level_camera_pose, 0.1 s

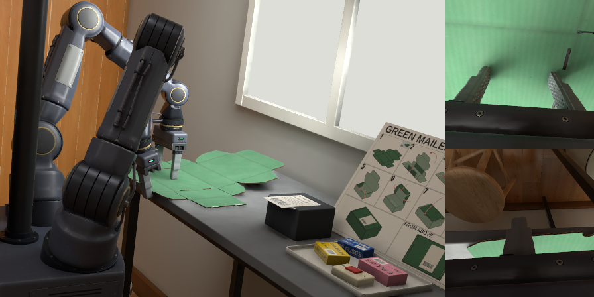R -127 526 1785, 25 95 18, -58 0 81, 0. L -95 510 1971, 0 100 0, -58 0 82, 80. Base. Camera 524, 3 21 98, 99 -13 0
R468631696525595518442500581000 L476627743500600500442500582080 B500500500

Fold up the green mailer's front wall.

R469628697524595521442497581000 L476630743500600500442500582080
